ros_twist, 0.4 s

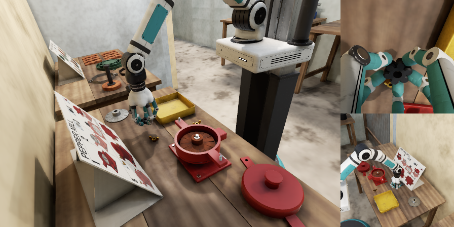R 621 130 62, -1 0 -100, -83 55 1, 33, tips 0 -25 146, 24 -7 145, 14 18 145, -14 20 145, -24 -8 145. Camera 675 816 517, -20 -82 -54, -95 30 -10

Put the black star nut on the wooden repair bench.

twist: {linear: {x: 0.035, y: -0.059, z: -0.093}, angular: {x: 0.00, y: -0.02, z: -0.30}}
gripper: {position: 0.018}
thumb: {thumb_x: 0.000, thumb_y: 0.000, thumb_z: 0.000}
index: {index_x: -0.002, index_y: 0.000, index_z: -0.002}
middle: {middle_x: 0.000, middle_y: 0.003, middle_z: 0.003}
ring: {ring_x: -0.002, ring_y: -0.003, ring_z: 0.000}
little: {little_x: 0.000, little_y: 0.000, little_z: 0.000}
